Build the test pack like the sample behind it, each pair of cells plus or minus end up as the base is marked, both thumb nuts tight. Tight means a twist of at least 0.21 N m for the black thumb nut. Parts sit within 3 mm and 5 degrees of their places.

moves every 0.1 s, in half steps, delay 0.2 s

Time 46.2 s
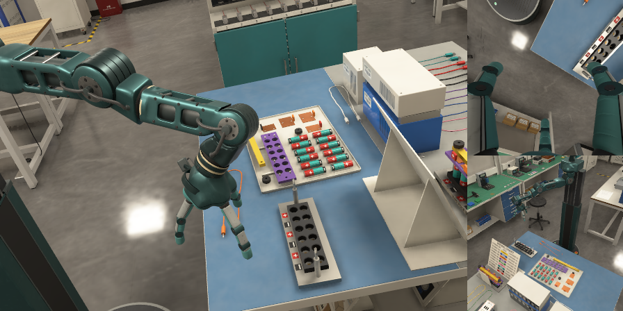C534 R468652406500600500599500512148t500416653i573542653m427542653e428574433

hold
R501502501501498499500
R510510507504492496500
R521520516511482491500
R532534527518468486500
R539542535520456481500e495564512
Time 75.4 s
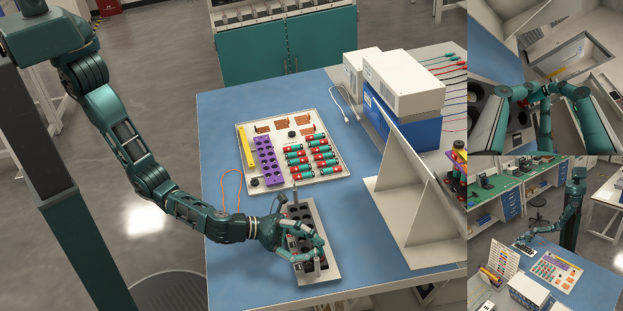C534 R516700432587501450457450425018t500481652i513507651m485509651e410679490

Rt500499500i501500500m499500500
Rt500499500i501501500m499501500
Rt500499500i502501500m499501500
Rt500498500i502501500m498501500
Rt500497500i503502500m498501500
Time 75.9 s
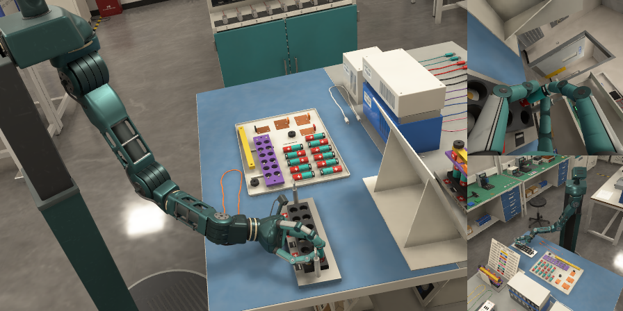C534 R516700432587501450457450425022t500478652i514508652m483510652e410679490

hold
Rt500499500i504503500
Ri504502500m498501500
hold
Ri502501501m498501501
hold
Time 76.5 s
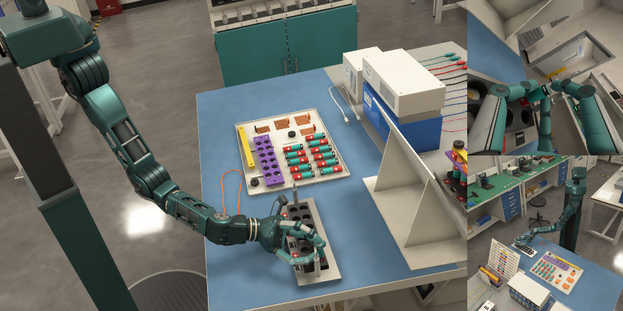C534 R516701432587501450457450425030t500476652i519511652m480511652e410679490

hold
R493492505
R486484509
R475474515
R471462520497498500500t500501500m501500500
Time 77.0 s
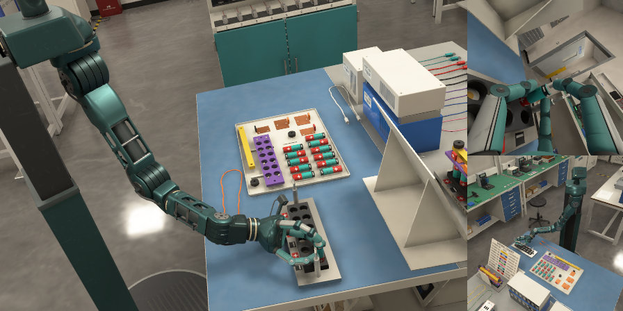C534 R515700432587501450457450425032t500476652i521512653m479512653e408680491

R491448537486486504500
R514438553471474506500
R534440563459466509500
R543450569455464511500
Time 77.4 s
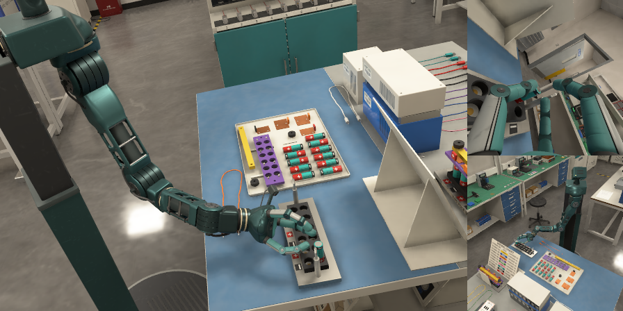C534 R512690438590500456463444426031t500477652i521512653m479512653e405682495

R545456573455462511500
R541464577455462511500
R537470579454462512500
R532476580454462512500
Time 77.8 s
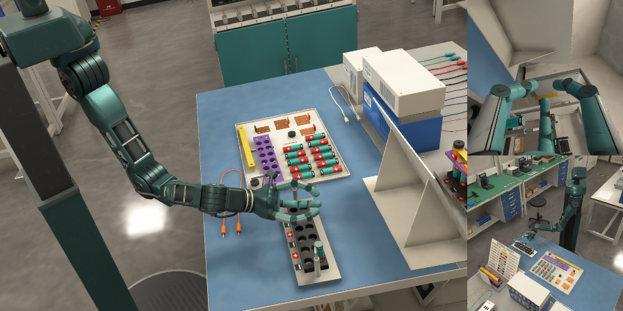C534 R521680454598496482486421441031t500477652i521512653m479512653e411680493

R528482582454460512500
R525490582455460514500
R523494582454460515500
R518498584454460515500
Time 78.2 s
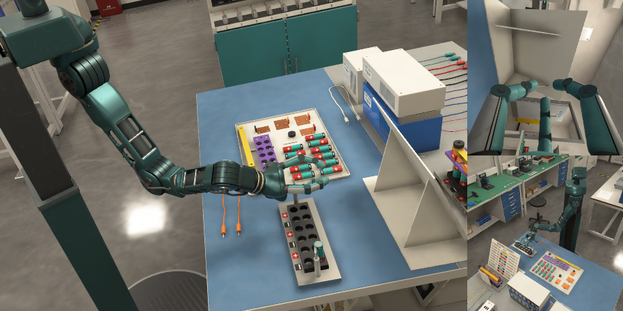C534 R527676472599504510507405470031t500477652i521512653m480512653e418676494

R514500586457458515500
R509506586458458516500
R506510586457458515500
R502512588457458515500
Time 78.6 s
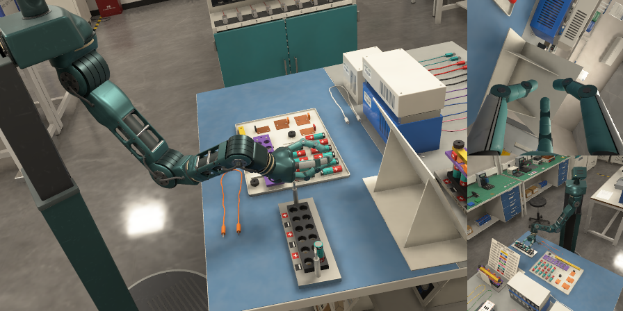C534 R531676490591521535521402506031t500477652i521512653m480512653e427672496

R496514588458460516500
R492516590460458518500
R489518590461458516500
R486518590461458516500
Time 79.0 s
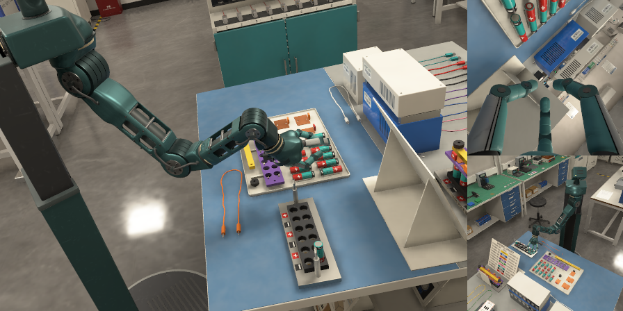C534 R530679507577541549524411538031t500477652i521512653m480512653e433669501

R482522592463458515500
R479522592463456515500
R473526589463456515500
R471524589462456512500
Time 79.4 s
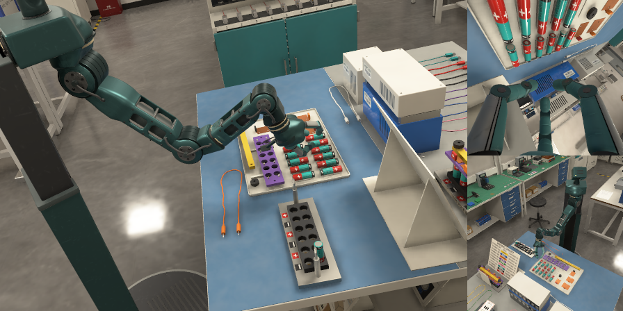C534 R527684526555564554517428567031t500477652i521512653m480512653e440665511

R466526588464456510500
R465526587462454509500
R462526584462454509500
R460526583461454508500
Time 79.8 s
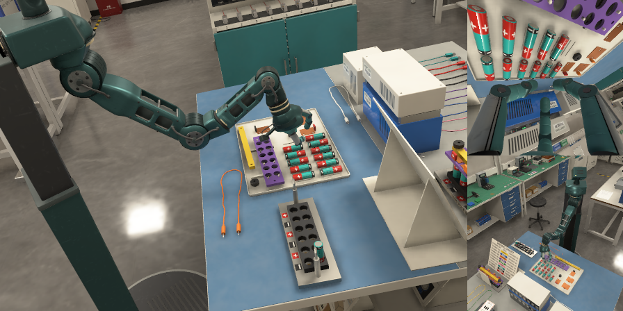C534 R519691546528584547494453588031t500477652i521512653m480512653e442662527

R461526578462452506500
R460524574463452505500
R458520567463454502500
R458516562465456500500
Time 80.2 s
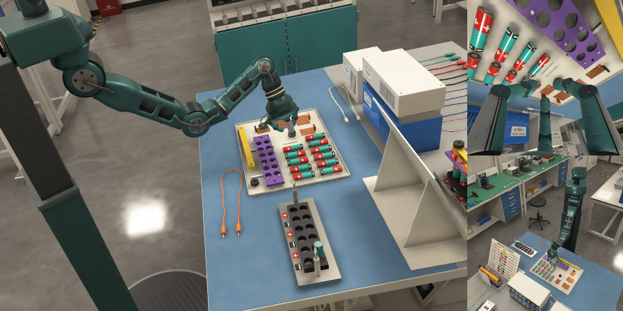C534 R510697563510595528464477591031t500477652i521512653m480512653e440660541

R466512550470462500500
R472508540475470501500
R482504526483480501500
R487502518489486501500
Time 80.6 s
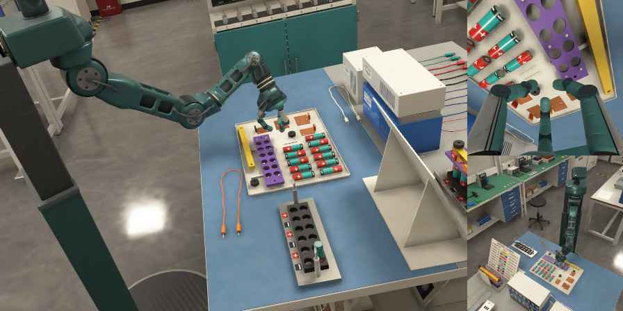C534 R502700573505600508441496580031t500477652i521512653m480512653e436660549

hold
R497500503499498499500
R500500500
hold
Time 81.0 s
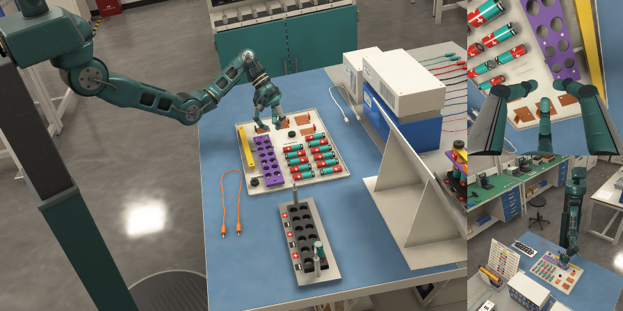C534 R499700577504600499432503573031t500477652i521512653m480512653e433659553

B500500499
B502500489
B504500472
R503500497 B506500456
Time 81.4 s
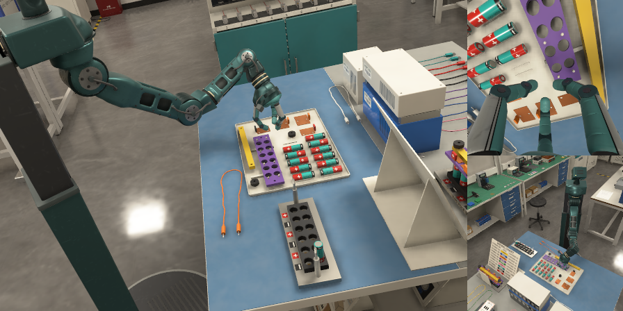C534 R499700577504600499432504573031t500477652i521512653m480512653e434659552

B507500452
B506500460
B503500478
hold
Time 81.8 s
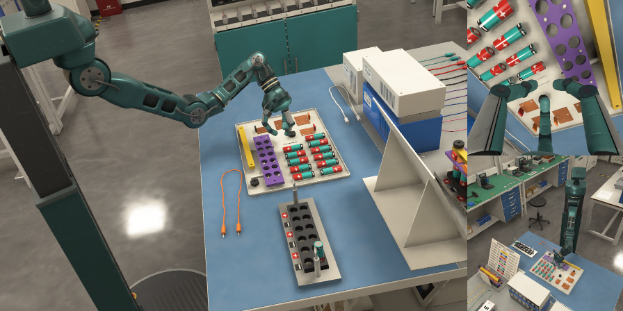C534 R508700563504600498440504580031t500477652i521512653m480512653e440659546

R496498504
hold
hold
hold
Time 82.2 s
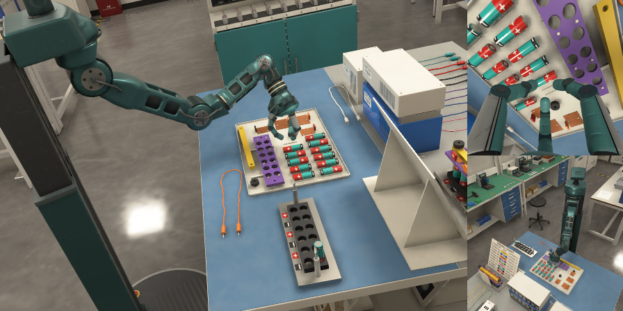C534 R511700558504600498443504582031t500477652i521512653m480512653e442659544

hold
hold
R494506500497500500500
R492514500496498502500
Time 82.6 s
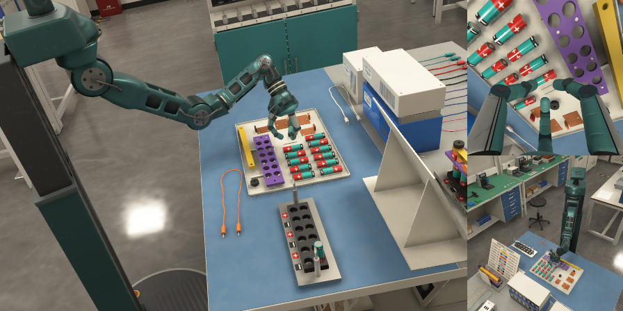C534 R511700559504600498443504582031t500477652i521512653m480512653e442659544

R489524501493498505500
R487528499490498505500
R489526501492498503500
R492518500496498502500
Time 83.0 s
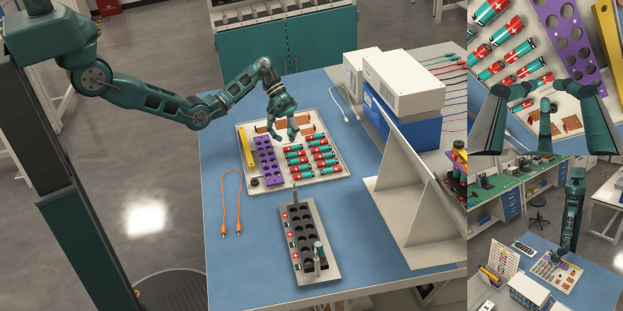C534 R509704559502600495442506581031t500477652i521512653m480512653e441660545

hold
hold
R500500500
hold
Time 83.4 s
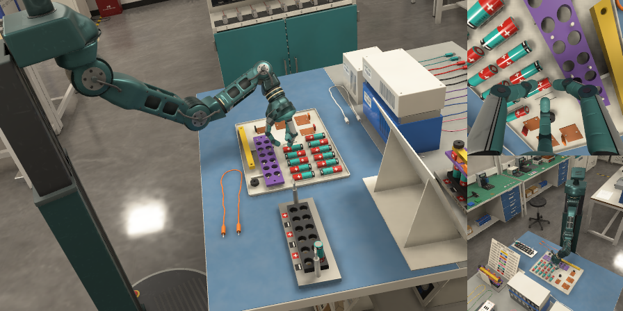C534 R508707558501600492441507581031t500477652i521512653m480512653e440661545

hold
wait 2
R500510500
R500522500
R499528501
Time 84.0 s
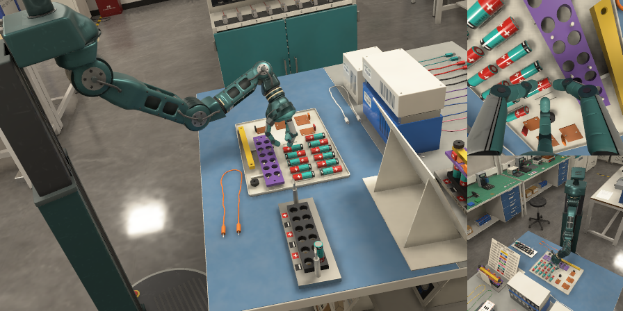C534 R508708558501600492441507581031t500477652i521512653m480512653e440661545

R500528503497500500500
R501526501
R500524500500500500500
hold
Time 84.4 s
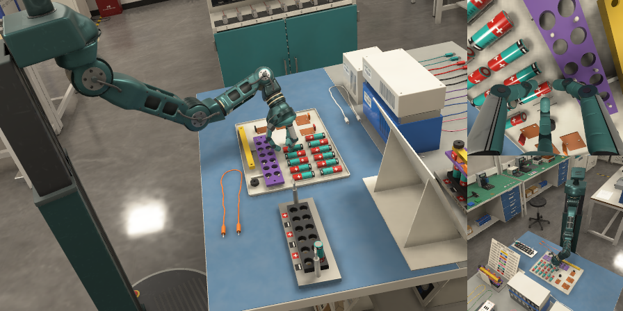C534 R508714559501600490441508580031t500477652i521512653m480512653e440661545

R499506499
hold
Rt500505500i495497500m504498500
hold
Rt500502500i495497500
